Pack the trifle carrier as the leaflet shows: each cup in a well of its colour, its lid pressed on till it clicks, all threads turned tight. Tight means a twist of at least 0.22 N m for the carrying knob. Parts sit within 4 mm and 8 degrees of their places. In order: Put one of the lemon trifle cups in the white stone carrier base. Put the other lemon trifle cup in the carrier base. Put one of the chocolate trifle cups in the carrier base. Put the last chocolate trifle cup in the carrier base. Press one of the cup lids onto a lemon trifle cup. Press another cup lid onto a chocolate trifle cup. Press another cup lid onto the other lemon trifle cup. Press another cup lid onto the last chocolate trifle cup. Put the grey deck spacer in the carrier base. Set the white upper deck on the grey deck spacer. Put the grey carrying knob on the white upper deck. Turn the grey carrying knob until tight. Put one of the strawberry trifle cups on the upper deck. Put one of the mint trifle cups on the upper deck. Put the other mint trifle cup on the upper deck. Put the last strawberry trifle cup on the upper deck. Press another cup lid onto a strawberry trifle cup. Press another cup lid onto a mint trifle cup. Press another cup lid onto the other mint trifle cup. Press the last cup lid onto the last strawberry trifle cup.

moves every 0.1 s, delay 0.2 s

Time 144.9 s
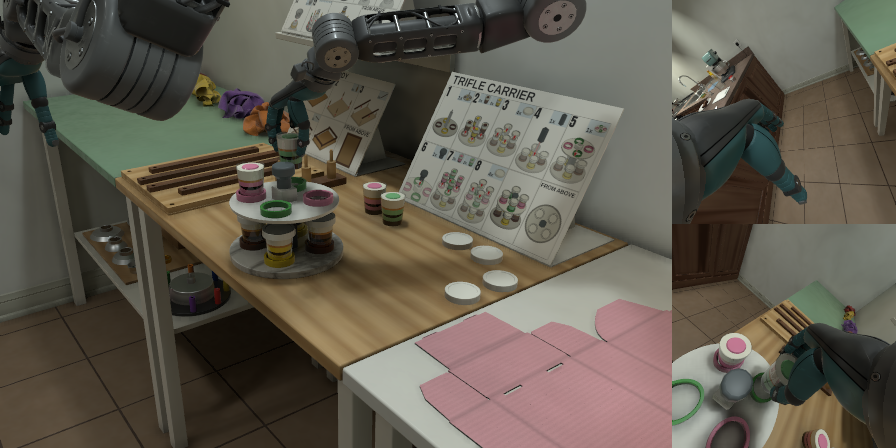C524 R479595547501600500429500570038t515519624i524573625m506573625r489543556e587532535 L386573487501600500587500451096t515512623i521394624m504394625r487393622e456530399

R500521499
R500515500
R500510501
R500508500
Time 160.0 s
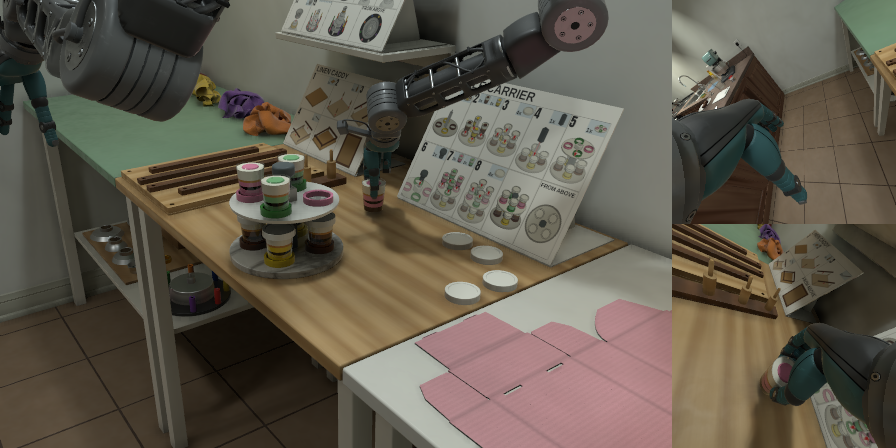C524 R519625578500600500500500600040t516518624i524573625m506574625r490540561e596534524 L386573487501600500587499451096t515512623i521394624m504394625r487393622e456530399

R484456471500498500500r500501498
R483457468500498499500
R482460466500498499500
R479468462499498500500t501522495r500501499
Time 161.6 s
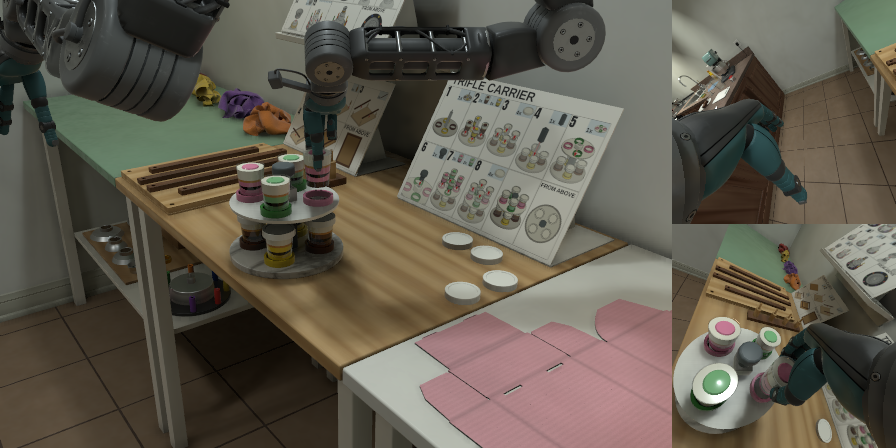C524 R492596529501600500491500600040t515518624i524573625m506574625r490543556e586541508 L386573487501600500587500451096t515512623i521394624m504394625r487393622e456530399

R501513501
R501515501
R500513501
R500510500
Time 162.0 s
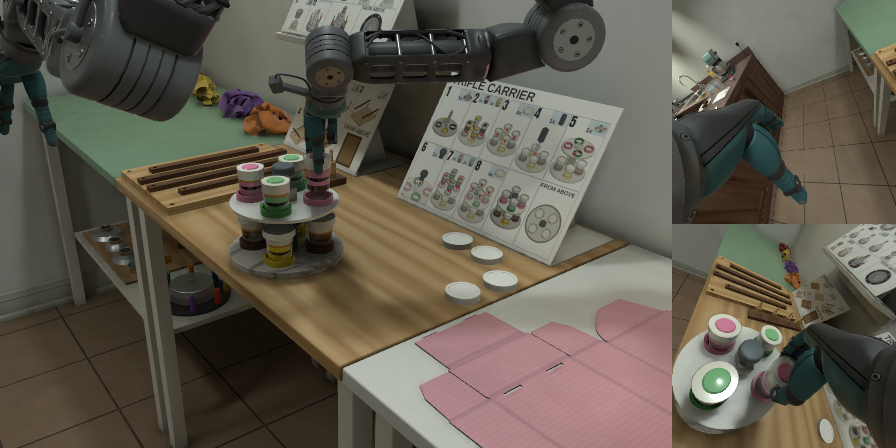C524 R492600529501600500491500600040t515518624i524573625m506574625r490543556e585541508 L386573487501600500587499451096t515512623i521394624m504394625r487393622e456530399

R500508500
R500506500
R500505500
R501503500
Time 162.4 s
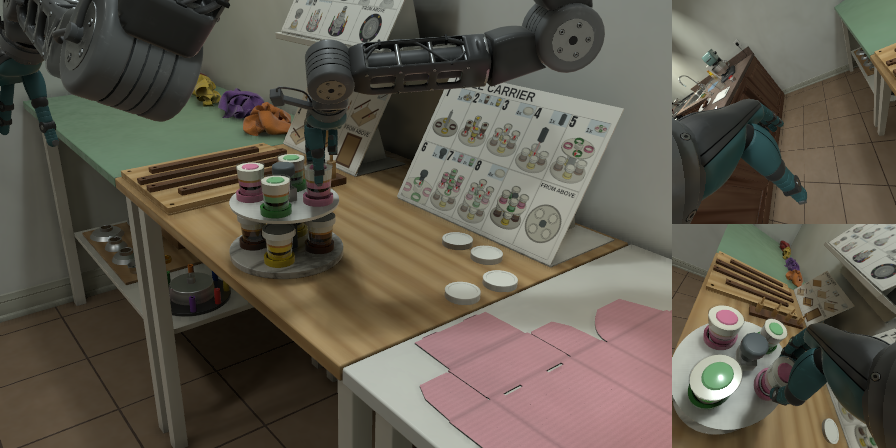C524 R492603529501600500491500600040t515518624i524573625m506574625r490543556e585541507 L386573487501600500587500451096t515512623i521394624m504394625r487393622e456530399

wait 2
Rt501511498i499495499m500494499
Rt499500500i500499500m500499500
R500500499t500498500i500502500m500502500
Rt500496500i500504500m500504500
Rt500491500i500512500m500511500r500499502
R501498500t500484500i500519500m500519500r500499505
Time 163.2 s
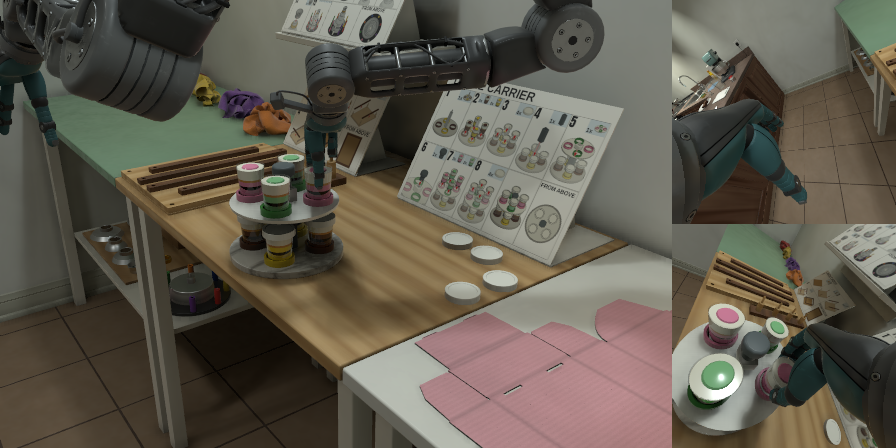C524 R492604529501600500491500600044t515516624i524575625m506575625r490543556e585541507 L386573487501600500587500451096t515512623i521394624m504394625r487393622e456530399

R501488501500501500500t500488500i500514500m500514500r500499505
R504479501500503500500t500494500r500499506
R516478503501509500500r500499505e510497497
R531483505501515499500r500499504e518494494
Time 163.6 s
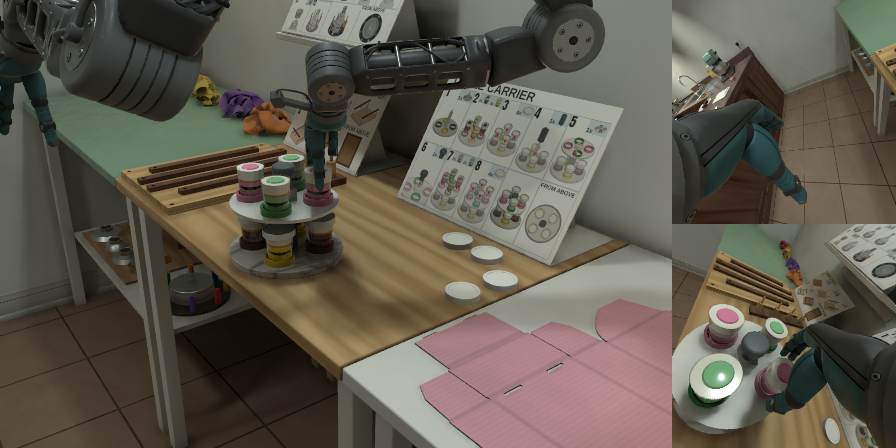C524 R493600529500600500493500600076t515501624i524592626m506593625r490541562e586541507 L386573487501600500587500451096t515512623i521394624m504394625r487393622e456530399

R542491508500518499500m500499500
R546498508500519500500
R548502508500519500500
R548503508500519500500
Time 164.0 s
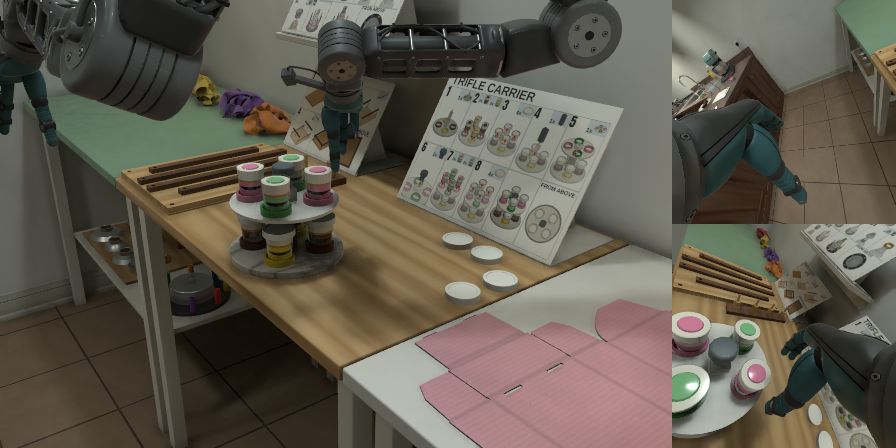C524 R508595531501600500516500599076t515501625i524593626m506592625r490540566e595538503 L386573487501600500587499451096t515512623i521394624m504394625r487393622e456529399

R548507509500519499500
R547511508500519499500e522487488
R544518507500519500500e518489488
R542523507501519500500e513491487
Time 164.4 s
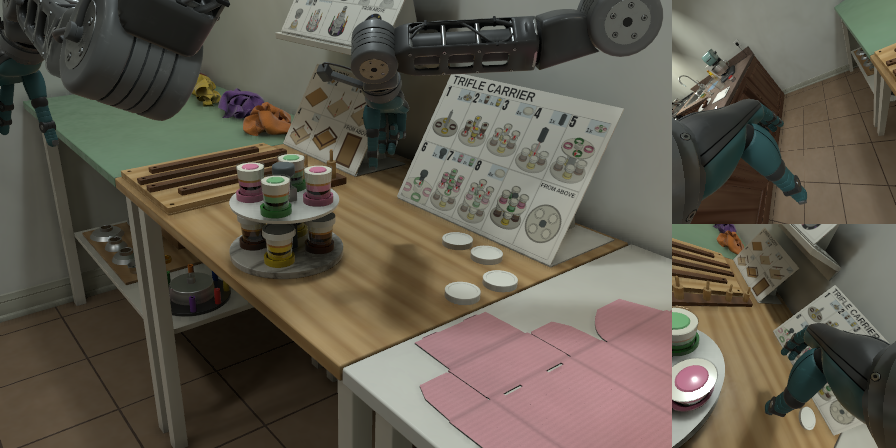C524 R527598534501600499542500591076t515501625i524593626m506592625r490540566e605532497 L386573487501600500587499451096t515512623i521394624m504394625r487393622e456529399

R539529506500519499500e507495488
R535533506500519499500e503497497
R531536506500519500500e499501503
R528538506501518500500e495503502
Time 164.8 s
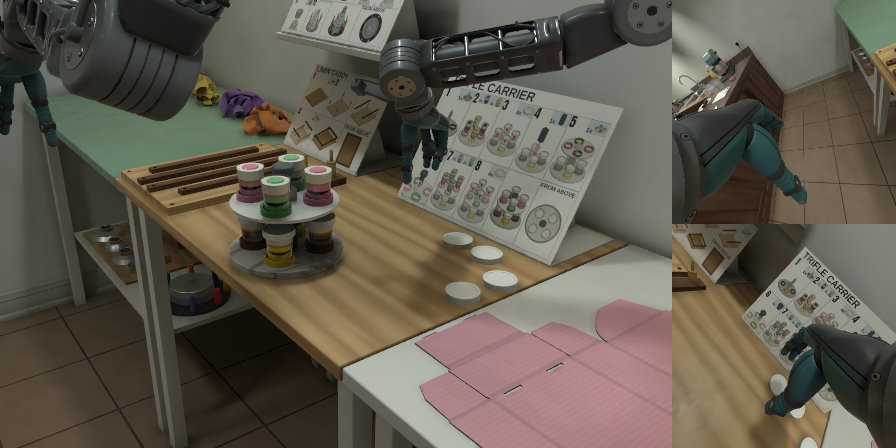C524 R542607537501600500562500579076t515501625i524593626m506592625r490540566e609529493 L386573487501600500587499451096t515512623i521394624m504394625r487393622e456530399

R526539505500518500500e493505506
R523538503500517500500e491506507
R519530504500513500500e492506505
R513522502500509500500
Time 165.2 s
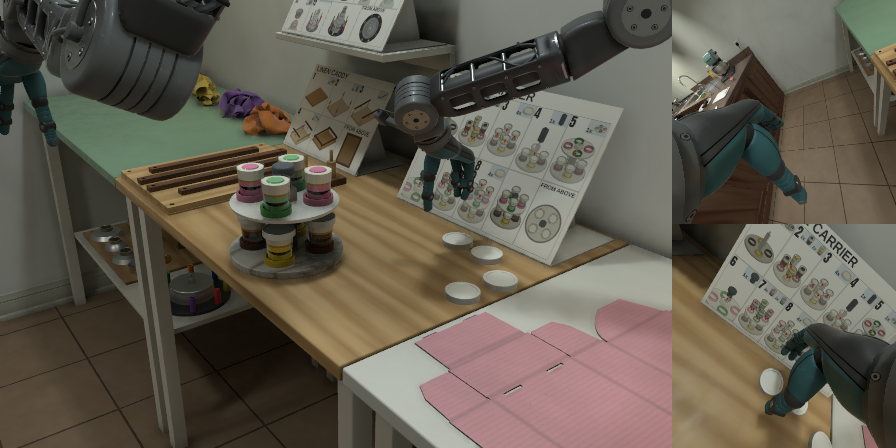C524 R553623539500600500580500560076t515501625i524593626m506592625r490540566e607531496 L386573487500600500587500451096t515512623i521394624m504394625r487393622e456529399

R507511501500505500500
hold
R500500500
hold
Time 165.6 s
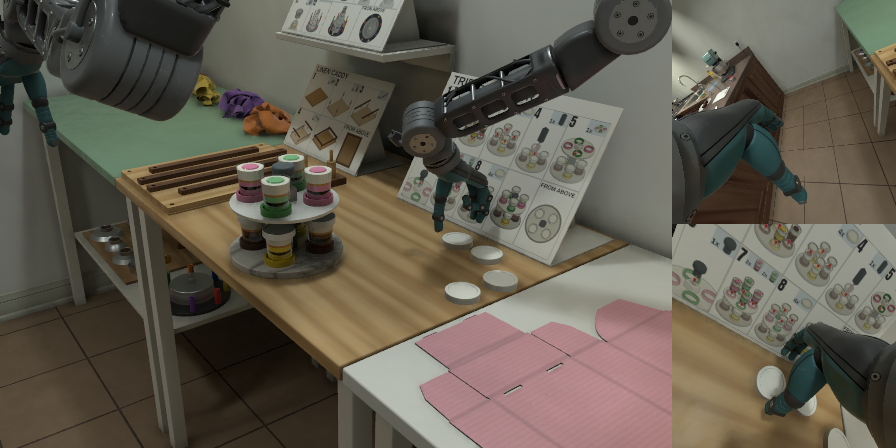C524 R558630540500600500587500550076t515501625i524593626m506592625r490540566e605532495 L386573487501600500587500451096t515512623i521394624m504394625r487393622e456530399

R500501500t500504500i500496500m500495500
R500508501
R499516501t500504500i500496500m500495500
R499519500t500504500i500496500m500495500e492505509
R500517500t500504500i500496500m500495500e494504510
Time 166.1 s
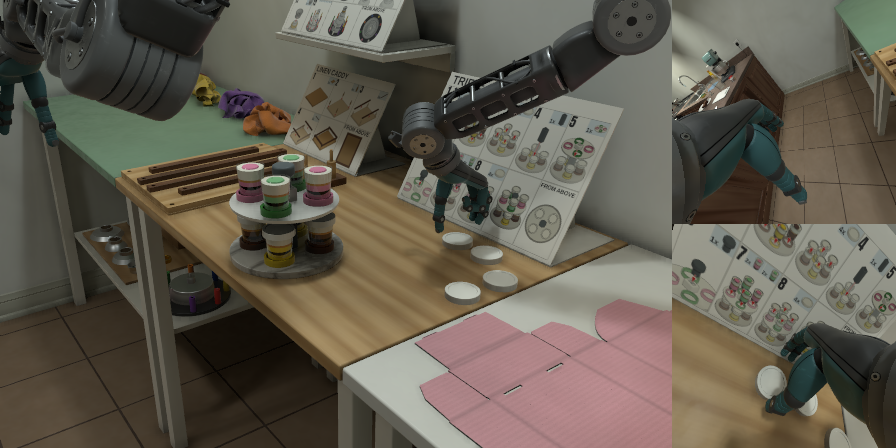C524 R558634540501600500587499550068t515505625i524589626m506587625r490540566e603533496 L386573487501600500587500451096t515512623i521394624m504394625r487393622e456530399

R501511501t500504500i500496500m500495500
R500506499t500504500i500496500m500495500
Rt500504500i500495500m500495500
Rt500504500i500495500m500495500
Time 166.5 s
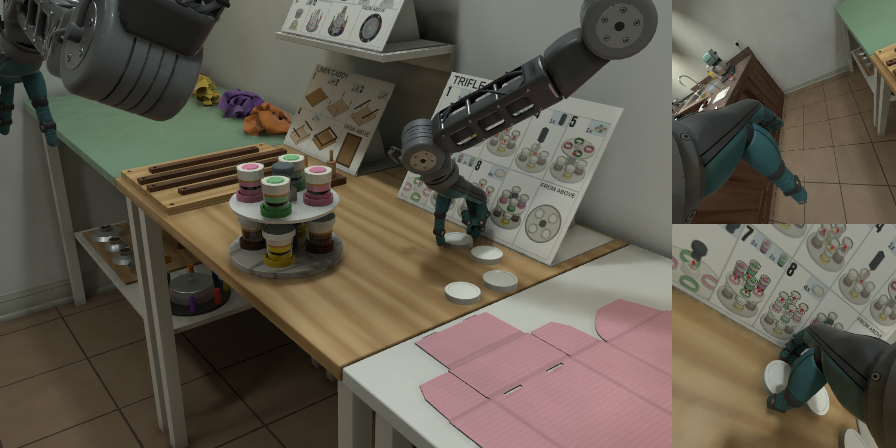C524 R558638540501600500587499550059t515509625i524584626m506582625r490540566e601535498 L386573487501600500587500451096t515512623i521394624m504394625r487393622e456530399

R500499500t500499500i500495500m500499500
Ri500495500
R500499500i500495500
Rt500502500i500499500m500499500
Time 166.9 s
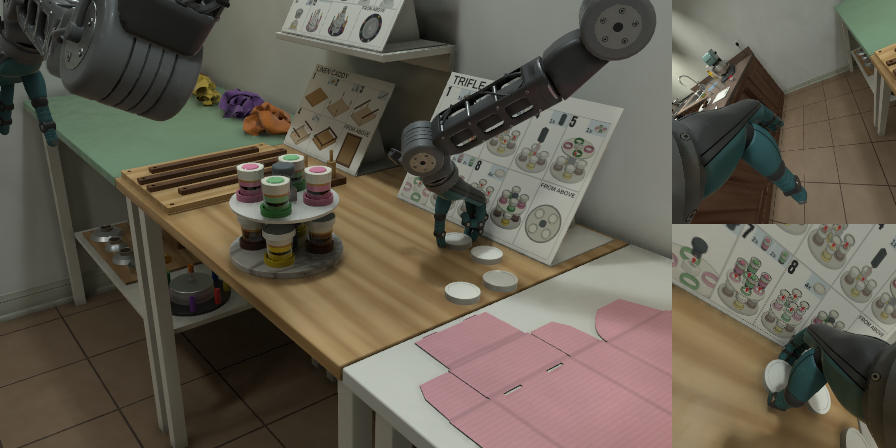C524 R558639540501600500586499550054t515509625i524578626m506579626r490540566e601535498 L386573487501600500587500451096t515512623i521394624m504394625r487393622e456530399

R500499500t501513499i499496499m500494498r500500499
R499497500500499500500t501523497i499492498m500490497r500500497
R495488500500496500500t502528496i499487498m500487497
R490479500500492500500t501526496r500500497
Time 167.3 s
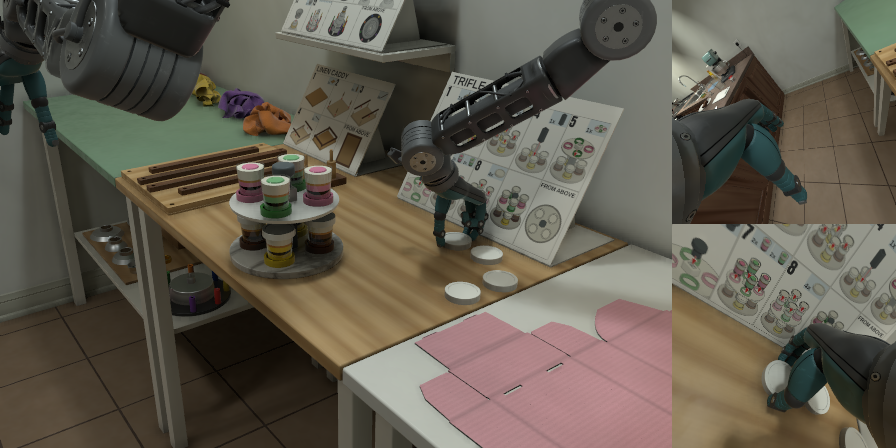C524 R558638540501600500586499550051t515511624i524576625m506577625r490540564e601535498 L386573487501600500587500451096t515512623i521394624m504394625r487393622e456530399

R483470499500487500500t502527495i498486497m499485496r500500497
R477466498500482500500i498486497e513492510
R474463498500480500500r500500497e512492514
R474463498500480500500e511493515
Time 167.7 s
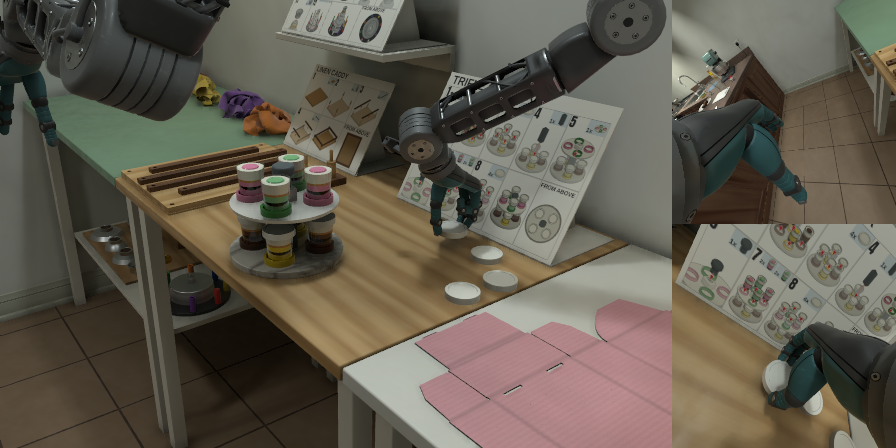C524 R551627540500600500577500564050t515511624i524575625m506577625r490540561e606532500 L386573487501600500587499451096t515512623i521394624m504394625r487393622e456530399

R473464497500480500500t501528495m500486497r500501497e509494515
R473464498500480500500e506495517
R472464498500480500500e504495518
R473464498500481500500m500486496r500501499e502496519
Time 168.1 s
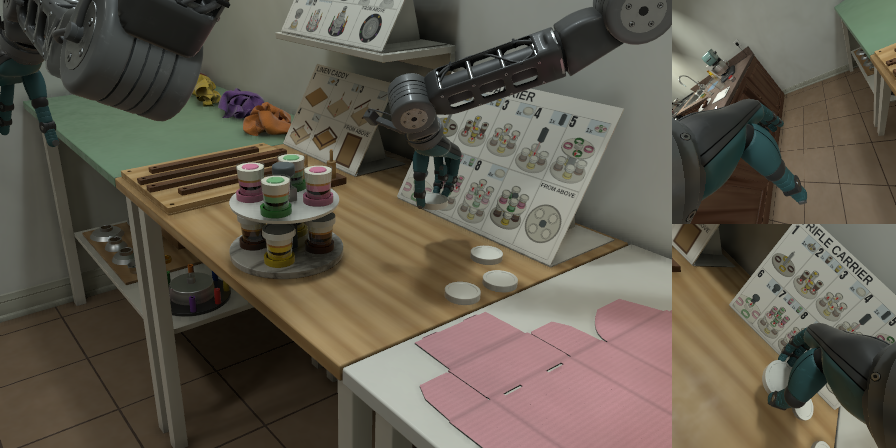C524 R542614539501600501558499581050t515511624i524575625m506577625r490541558e610529506 L386573487501600500587499451096t515512623i521394624m504394625r487393622e456530399

R471464498500480500500
R471465499500480500500
R469467498499480500500r500501499
R467470497499481500500
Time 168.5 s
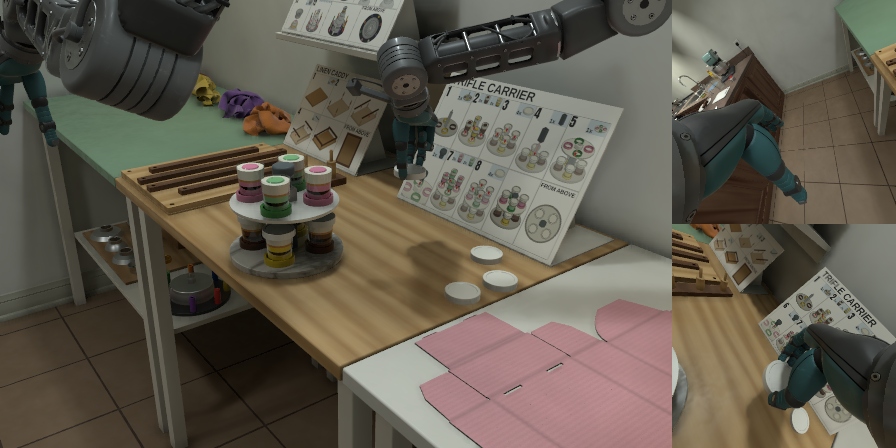C524 R530599538501600501533499594050t515511624i524575625m506577626r490542556e610528514 L386573487501600500587500451096t515512623i521394624m504394625r487393622e456530399

R464473498500481500500
R461477497500480500500e481506521
R458483497500480500500e477507521
R456489498500480501500e474509518
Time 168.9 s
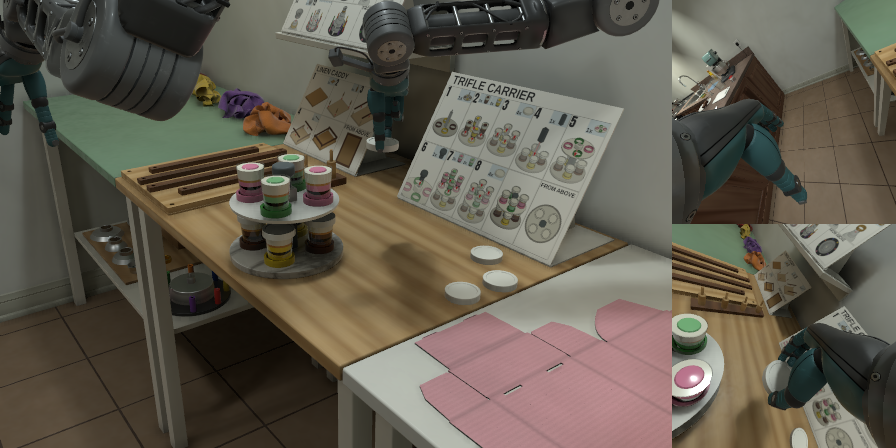C524 R516587537501600500506499600050t515511624i524575625m506577626r490543556e604530521 L386573487500600500587500451096t515512623i521394624m504394625r487393622e456530399

R455495497499480501500e473510514
R456499497499480500500e471509513
R455499497500480500500e470507512
R454500497500480500500e470505512
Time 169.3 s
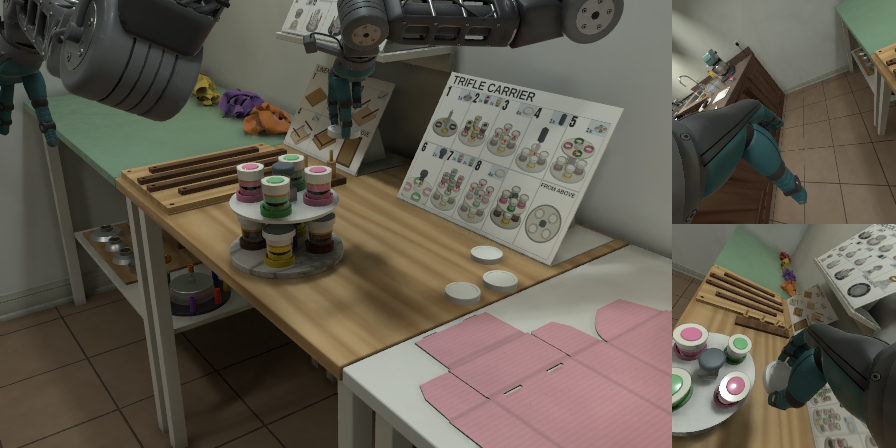C524 R499583536501600500478500597050t515511624i524575625m506577626r490543556e593534528 L386573487500600500587500451096t515512623i521394624m504394625r487393622e456530399

R454500497500480501500e470504511
R455500497499481501500e470503511
R456500497499481501500
R457500497500481500500
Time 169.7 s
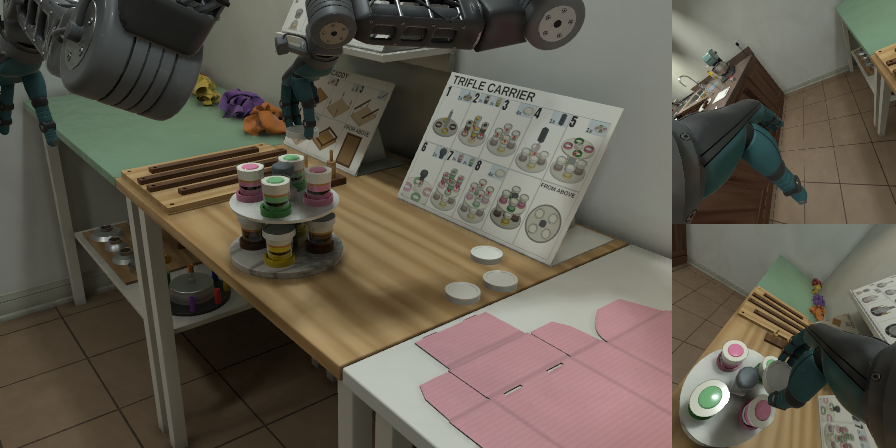C524 R478583535501600500449500586050t515511624i524575625m506577626r490543556e580536532 L386573487500600500587500451096t515512623i521394624m504394625r487393622e456530399

R463500498500484500500
R472500498500488501500
R485503499500494501500
R495507499
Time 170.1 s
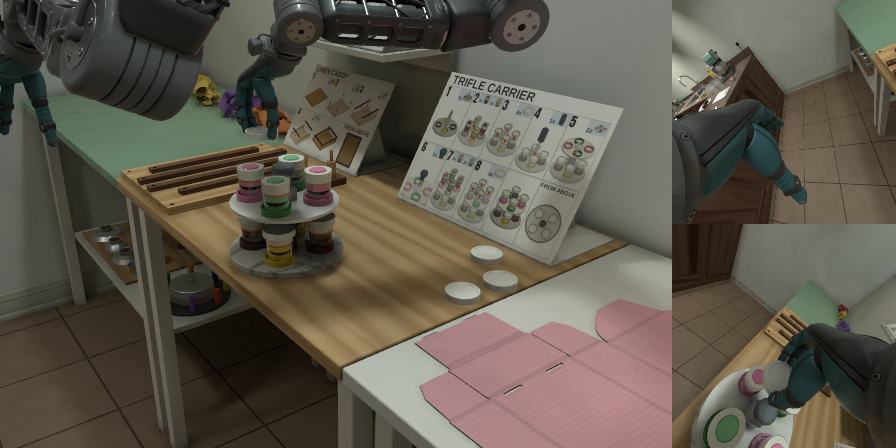C524 R464583534501600500432501573050t515511624i524575625m506577626r490543556e569536535 L386573487500600500587500451096t515512623i521394624m504394625r487393622e456530399

R500508500
R501507500
hold
hold
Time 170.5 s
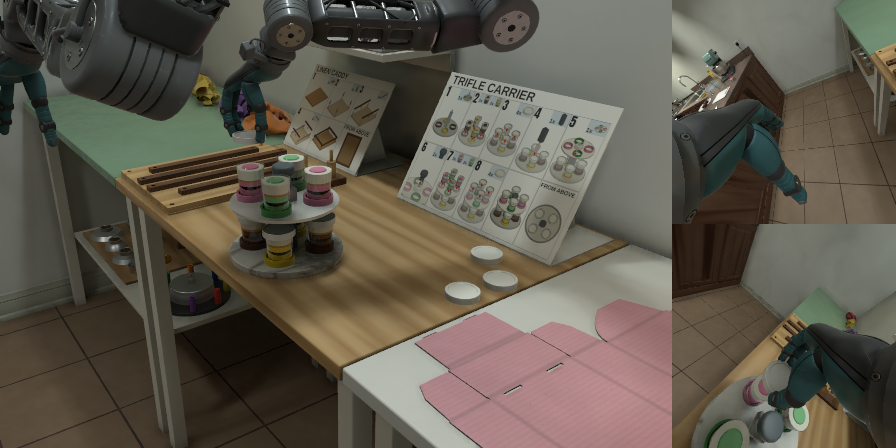C524 R461586534501600500430500571050t515511624i524575625m506577626r490543556e569536535 L386573487501600500587500451096t515512623i521394624m504394625r487393622e456530399

hold
R499509500
R499519499
R499524499
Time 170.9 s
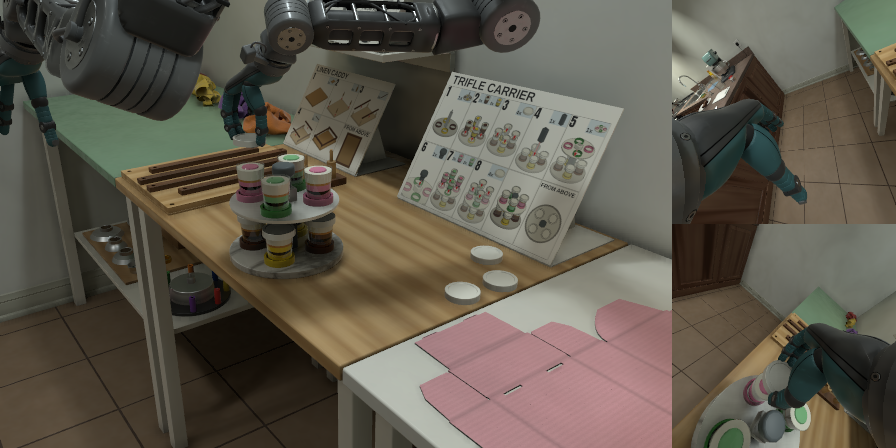C524 R461587534501600501430500571050t515511624i524575625m506577626r490543556e568536535 L386573487501600500587500451096t515512623i521394624m504394625r487393622e456530399

R500521500
R500517501
R500513500
R500509500
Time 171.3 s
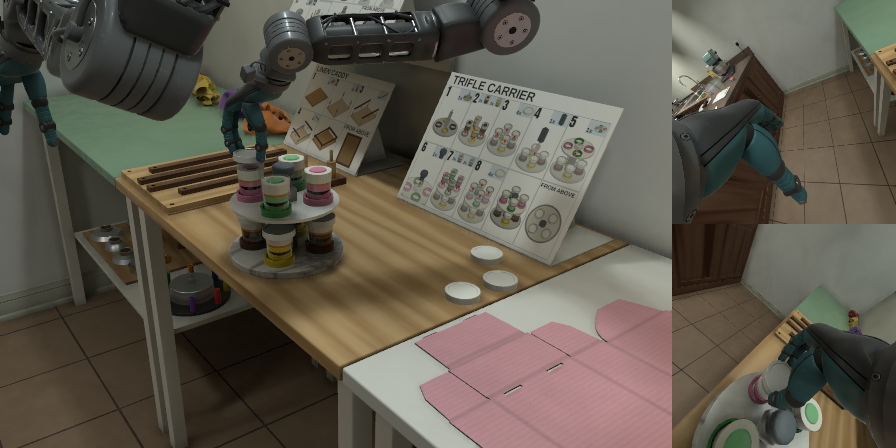C524 R461596534501600500430500571050t515511624i524575625m506577626r490543556e568537533 L386573487501600500587500451096t515512623i521394624m504394625r487393622e456530399

R500507500e499499502
R501506500
R502507500
R502508500
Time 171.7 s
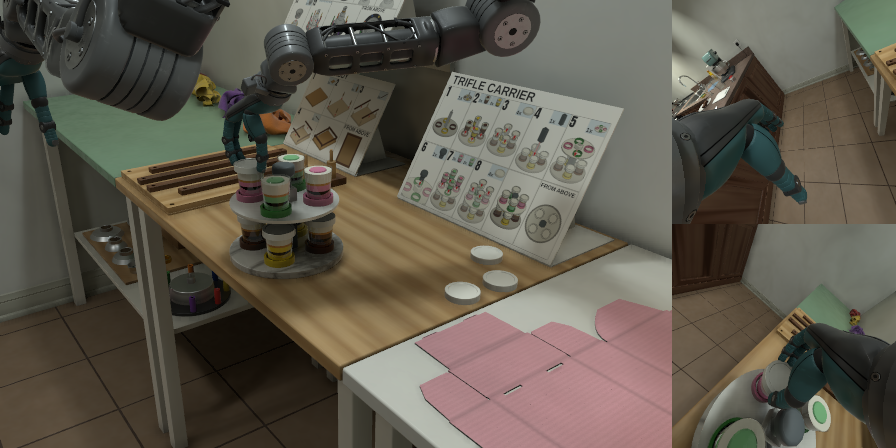C524 R461599534500600500430500571049t515511624i524575625m506576625r490543556e568537533 L386573487500600500587500451096t515512623i521394624m504394625r487393622e456529399

R503508500
R503508499
hold
hold
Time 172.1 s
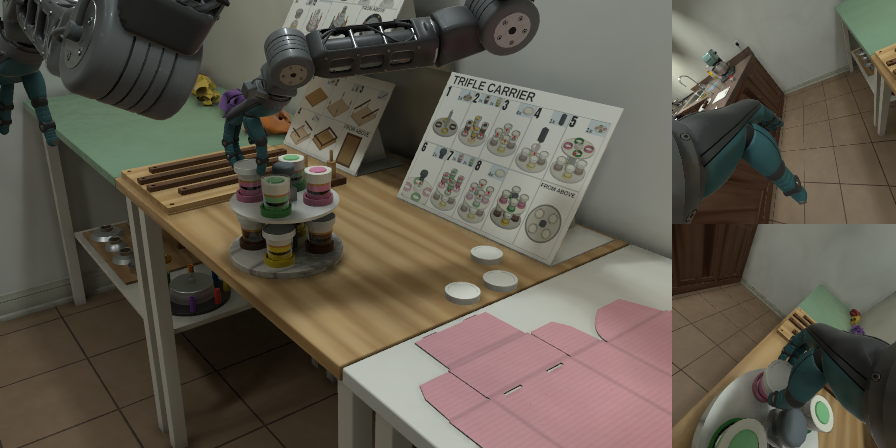C524 R461599534500600500430500571049t515511624i524575625m506576625r490543556e568537532 L386573487500600500587500451096t515512623i521394624m504394625r487393622e456529399

R503505500t500514499i499494500m500494499
R502503500t501500500i500500501m500499500
R501502500t500498500i500502500m500502500
R501501499t500496500i500504499m500504500
R500499499t500491500i500512500m500512500r500499502
R500496500t500489500i500518500m500515500r500498506
R504488500500503500500t500495500i500512500m500510500r500498508
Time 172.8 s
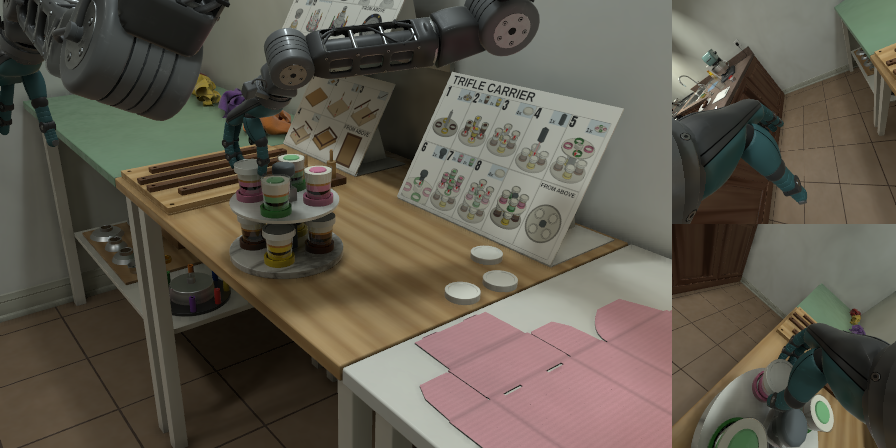C524 R461600534501600500430500571061t515506624i524581625m506582625r490543556e568537532 L386573487501600500587499451096t515512623i521394624m504394625r487393622e456530399

R512481499500506500500i500504500
R526479497500511500500r500500504
R539482497500516500500t500501500
R549488496500518500500r500500502e535497492
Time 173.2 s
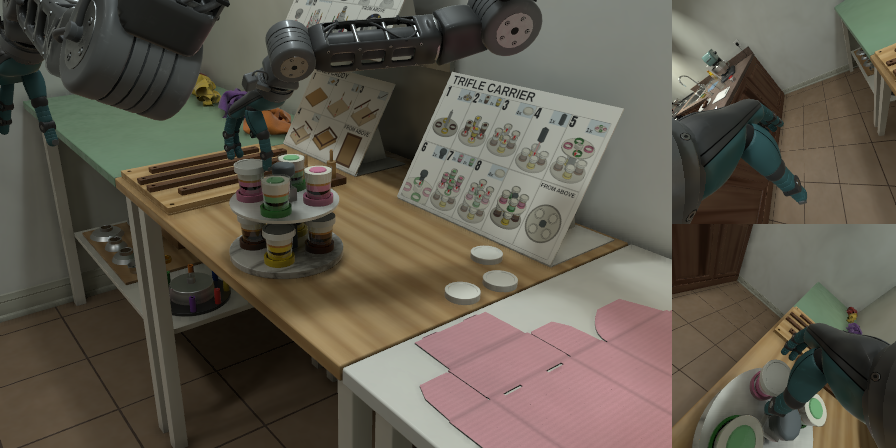C524 R464594533501600500434500575077t515500624i524593625m506592625r490541564e572537532 L386573487501600500587500451096t515512623i521394624m504394625r487393622e456529399

R552494496500519500500e537495492
R553497496500519499500
R553499496500519499500
R553500496500519499500
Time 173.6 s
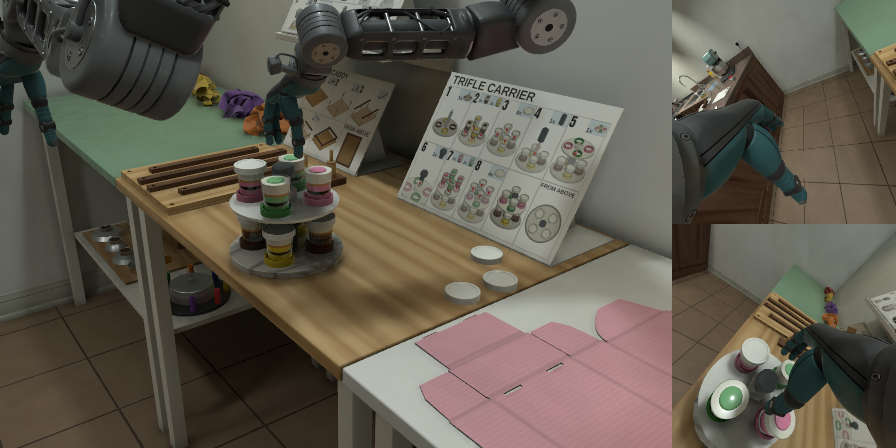C524 R484590532500600500455500589076t515501624i524593626m506592625r490541566e587536528 L386573487501600500587499451096t515512623i521394624m504394625r487393622e456530399

R553501496500519500500e535489487
R553501496500520500500e534487488
R553502496500519499500e533485487
R552506495500519499500e532484485
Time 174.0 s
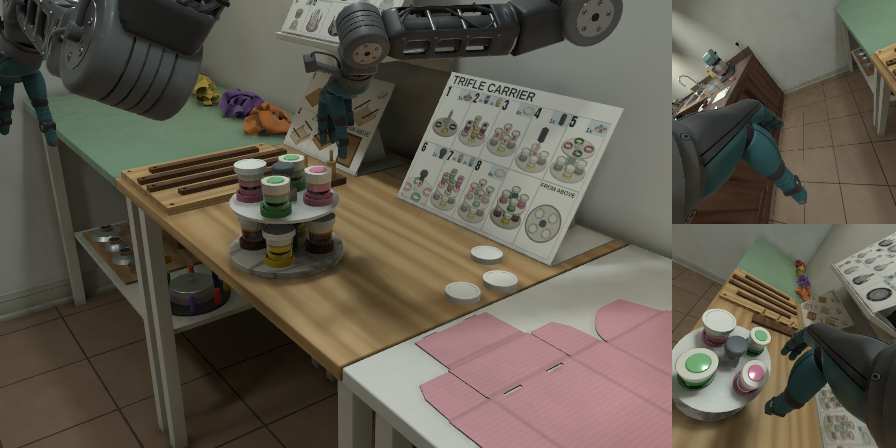C524 R505590530500600500480500598076t515501624i524592626m506592625r490541566e602531523 L386573487501600500587499451096t515512623i521394624m504394625r487393622e456530399

R551510495501519499500e530483484
R550515496501519500500e527484483
R549520496500519500500e524484483
R547525496500519499500
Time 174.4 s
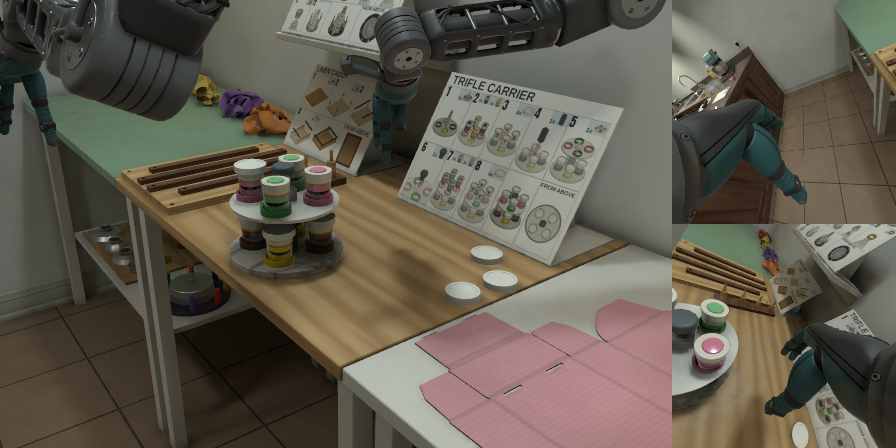C524 R526592528501600500507500600076t515501624i524592626m506592625r490541566e614524516 L386573487501600500587499451096t515512623i521394624m504394625r487393622e456530399

R544529497500519499500
R540533497500519500500
R538537497500519500500
R535539497500519500500e499502482
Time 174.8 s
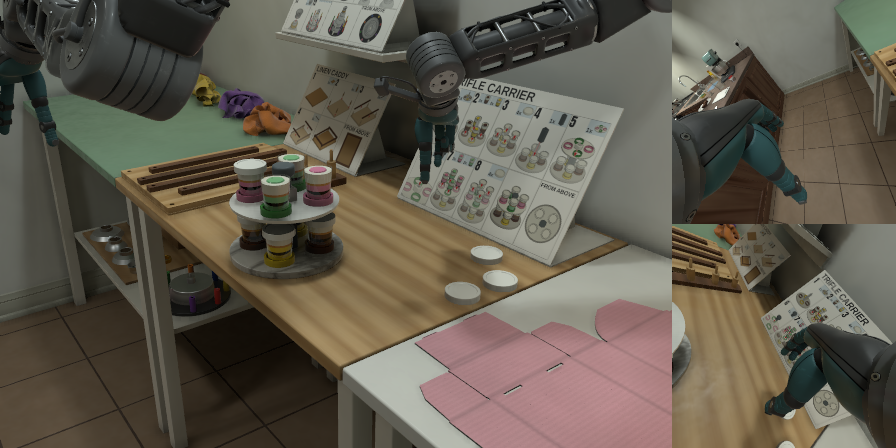C524 R547605526501600500536500593076t515501624i524592626m506592625r490541566e621520508 L386573487501600500587499451096t515512623i521394624m504394625r487393622e456530399

R533540497500519500500e496505484
R531539498500518500500e494506484
R529537498500517500500e493507485
R523530498500513500500e493506489
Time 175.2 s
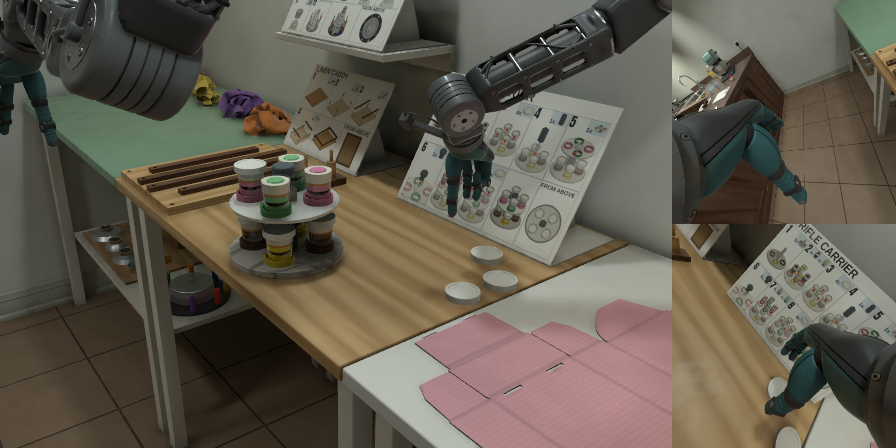C524 R561621525500600500560500580076t515501624i524592626m506592625r490541566e620521501 L386573487501600500587499451096t515512623i521394624m504394625r487393622e456530399

R517521499500509499500e495505493
R509511499500505499500
hold
hold
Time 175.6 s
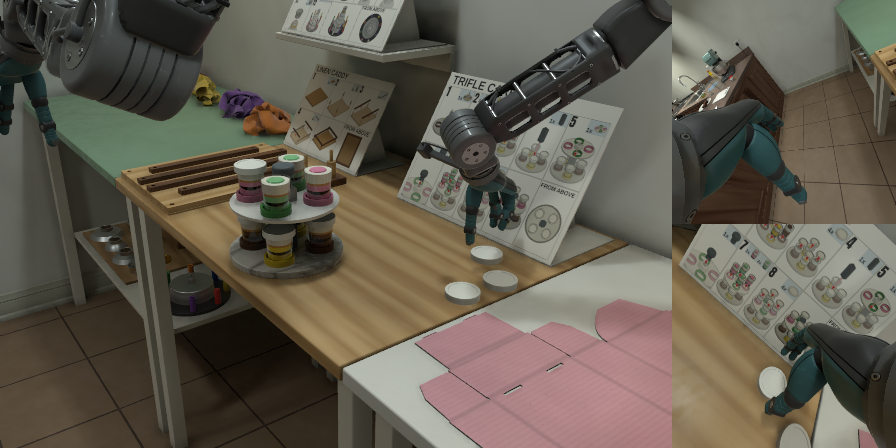C524 R568630525501600500571499571076t515501624i524592626m506592625r490541566e618523497 L386573487501600500587499451096t515512623i521394624m504394625r487393622e456530399

hold
R501508500t500505500i500496500m501495500
R501517500
R500520500t500505500i500496500m500495500
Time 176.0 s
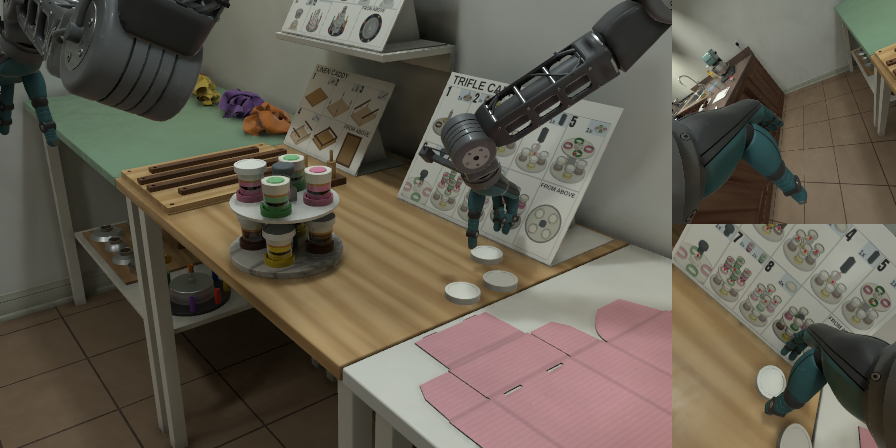C524 R569632525501600500571499571071t515503624i524590626m506589625r490541566e617523497 L386573487501600500587500451096t515512623i521394624m504394625r487393622e456530399

R499517500t500505500i500496500m500495500
R500511500t500505500i500496500m500495500
R500506500t500504500i500496500m500495500
Rt500504500i500496500m500495500
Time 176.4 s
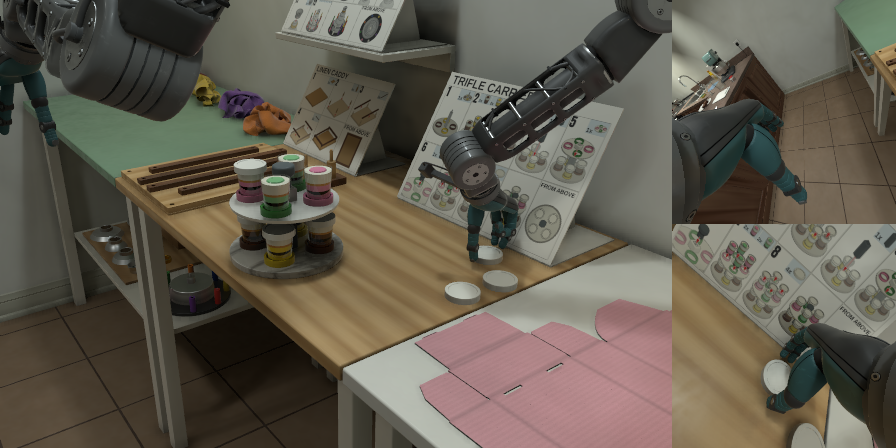C524 R569639525501600500571499571060t515509624i524585626m506583625r490541566e614527497 L386573487500600500587500451096t515512623i521394624m504394625r487393622e456530399

Rt500504500i500496500m500495500
Rt500504500i500495500m500495500
Rt500499500i500495500m500501500
R500499500i500495500m500501500
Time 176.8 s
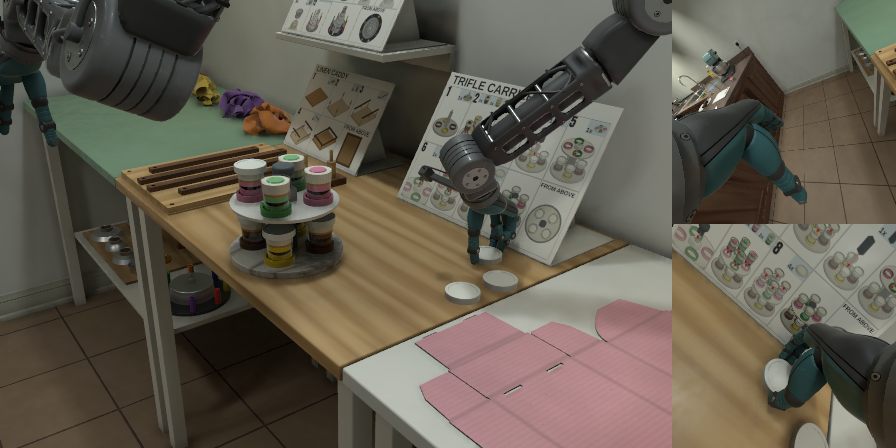C524 R569639525501600500571499571054t515511624i524580626m506579626r490541566e613527497 L386573487501600500587500451096t515512623i521394624m504394625r487393622e456530399

Rt500506500i500498500m500497500
R501498500t501518498i499495499m500491498r500500498
R500497500t502527496i499490498m500487497r500500497
R496490501500498500500t502527495i499488498r500500497
